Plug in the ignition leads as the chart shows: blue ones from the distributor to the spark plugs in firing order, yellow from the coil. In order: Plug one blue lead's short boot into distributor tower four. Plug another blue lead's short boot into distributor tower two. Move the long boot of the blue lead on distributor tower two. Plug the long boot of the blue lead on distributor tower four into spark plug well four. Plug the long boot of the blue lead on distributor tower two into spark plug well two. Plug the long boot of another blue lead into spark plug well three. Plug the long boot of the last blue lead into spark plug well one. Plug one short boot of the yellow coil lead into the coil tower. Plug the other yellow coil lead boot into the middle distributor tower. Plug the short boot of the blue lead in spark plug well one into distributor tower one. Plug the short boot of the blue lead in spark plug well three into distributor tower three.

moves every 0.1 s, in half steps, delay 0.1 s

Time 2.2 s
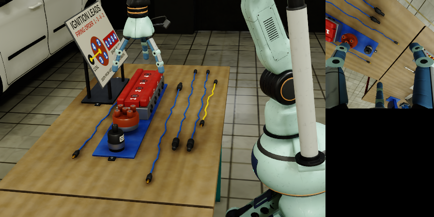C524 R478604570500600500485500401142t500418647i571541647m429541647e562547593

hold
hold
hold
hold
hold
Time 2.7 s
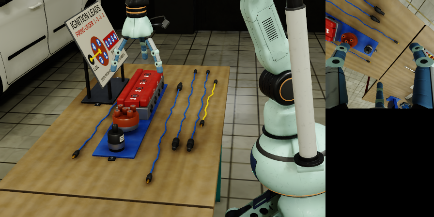C524 R477604569500600500485500401142t500418647i571541647m429541647e561547593

hold
hold
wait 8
R493508501500520500500t500507500i494497500m506497500
R484514502503538499500t500512500i490494500m510494500
R479518504503544497500t500511500i490494500m510494500
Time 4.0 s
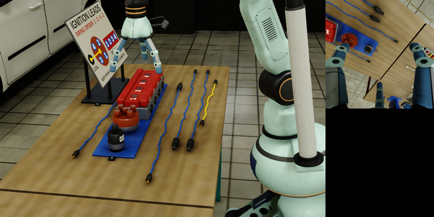C524 R477605570500600500479500402142t500420647i570540647m430540647e561547593

R479518504503546499500t500509499i491495499m509495499
R479520504503546499500t500506500i491495500m509495500
R479518504503546499500t500505500i490495500m510495500
R479520504503546497500t500506500i490494500m510494500
R479520504503544497500t500507500i490494500m510494500
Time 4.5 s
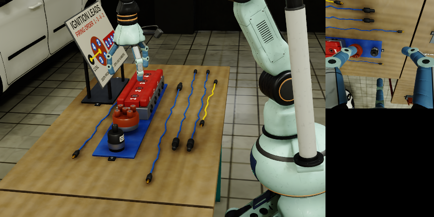C524 R471610571502600503439504421111t500434647i554531647m446531647e554550591

R477520504503544497500t500508500i490494500m510494500
R479518504503544499500t500508500i490494499m510494499
R479518504501546498500t500508500i490494496m510494496
R479518504501546498500t500508500i490494491m510494491
R477520504501544496500t500508500i488493487m512493487
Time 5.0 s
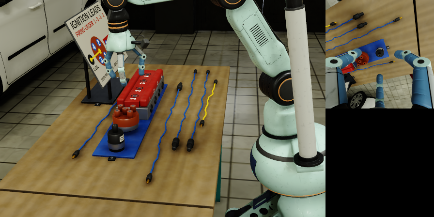C524 R465615572506600503412507454080t500446647i539522646m461522646e546555590

R477520504501544496500t500511497i490494490m510494490
R477522504501546498500t500512492i490494494m510495494
R479520504501546498500t500512489i491495498m509495498
R478520506501544498500t500512489i495497499m505497499
R475522507499544497500t500510493i495497500m505497500
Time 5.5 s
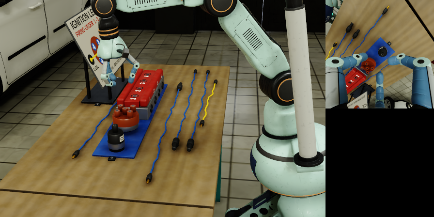C524 R459620573510599501401510496044t500463640i523513633m477514633e538560589

R474524505499546497500t500508497
R474524505499546497500t500506499i498499500
R474524507499544497500t500505500
R473524509499544497500t500505500
R471526508499544497500t500504499i498499499m502499499
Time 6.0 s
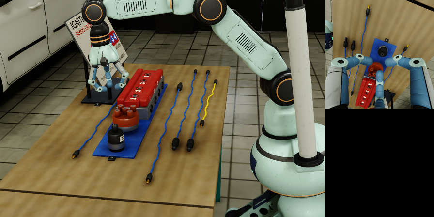C524 R452627575512599495408513538029t500475633i518511633m482511633e531566590

R469528507499546497500t500505498i495497497m505497497
R467530508497546497500t500501500i500500499m499500500
R465532507495544496500i501501501m498501501
R462536509493544495500
R460538510491544494500
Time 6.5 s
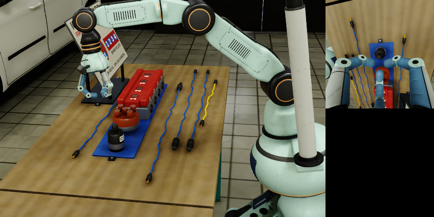C524 R444635577512598488433517573024t500480632i517510631m483510632e523575592

R457540511488544493500
R457544511483542493500
R454550512481540493500
R454552512477538493500
R454558514472536495500
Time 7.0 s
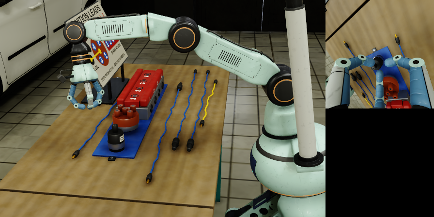C524 R432646579511595471469531590026t500479633i518510633m482511633e512591597

R456562513471534497500
R461570510471532497500
R468576509473528498500
R482566508483516500500
R492552503493506501500
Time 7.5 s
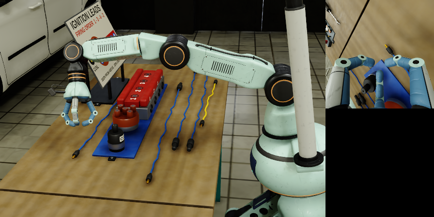C524 R421664581502584445499555584026t500479633i518511633m481511633e506607606

R498528499
hold
hold
hold
hold
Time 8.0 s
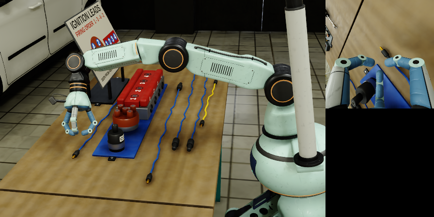C524 R420671581500582443501557582026t500479633i518511633m481511633e506609607

R499516493
R498532484499504502500
R497546481499506502500
R496550483500508500500
R496548488500506500500
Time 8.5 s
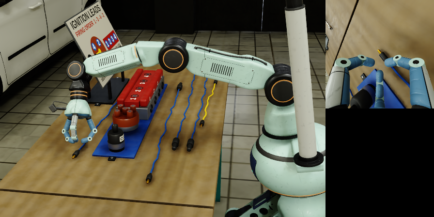C524 R419679578498582442503558582026t500479633i518511633m481511633e505609606

R499544491500504500500
R500532496
R500522500
hold
hold
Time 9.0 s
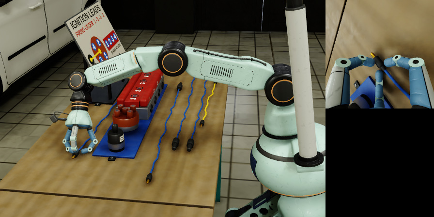C524 R419687577496582443505558582025t500479633i518509632m482509632e505612605

R501510498500500500500i501502500m500502500
Rm500503500
Ri501503501
Rm500504501
Rm500504502
Ri501504501
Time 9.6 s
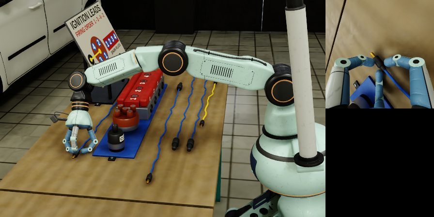C524 R419687577496582443504557582025t500479633i518509632m482509631e505611605

Ri496500501m504501502
Rm504500501
Ri495499500m504499500
Ri495499500m505499500
Ri495499500m505499500
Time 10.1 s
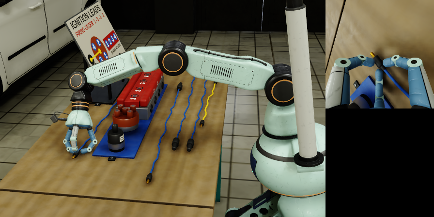C524 R419687577496582443505557582020t500479633i515507633m485507632e505611605

Ri498500500m505499500
Ri500501500m505499500
Rm505499500
Rt500503499i496499498m503499498
Rt500505498i494498497m504499497
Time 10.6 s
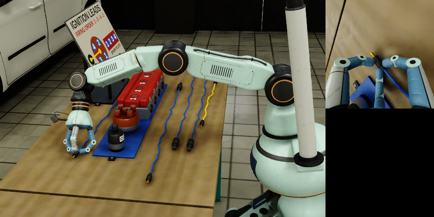C524 R419687577496582443504557582017t500478633i514507633m490505633e505611605

hold
hold
R501506498t500503499i494498497m504499497
R501504498
R502488501
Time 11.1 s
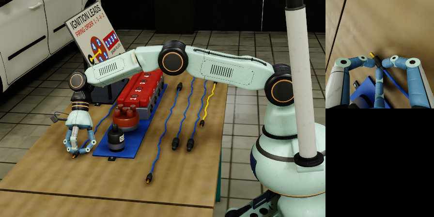C524 R419687577496582443504557582015t500481631i514506632m489505632e505611605

R505468504
R509444510507498499500t500502500i494498497m505498497
R514430514514496497500t500503499i494498497m506498497
R514428514522494498500
R514436512531490497500t500503499i493497496m508497495
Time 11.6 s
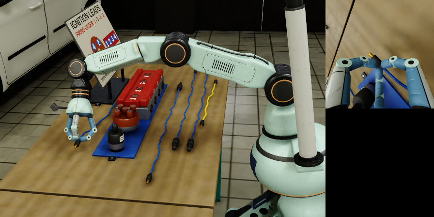C524 R421674580498586449504551586011t500484630i511505632m490504632e507604605

R514446512536490497500i492497495
R514452512538490498500i491497494m509497493
R514458514538490498500t500502500i490497494m510497493
R514460514538490498500t500502499i490497493m511496492
R516466515538490498500t500503499i489496493m512496492
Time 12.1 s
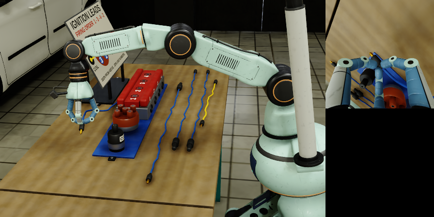C524 R425661584503598479496521598009t500485630i511505632m490504632e510595598

R517466516537488500500i488496492m513496491
R517470516537488500500t500503499i487496491m513496490
R517470516537490500500t500506498i486494491m514494490
R519474516536490501500t500506497i485493490m515494489
R521476517536490501500t500506497i485493489
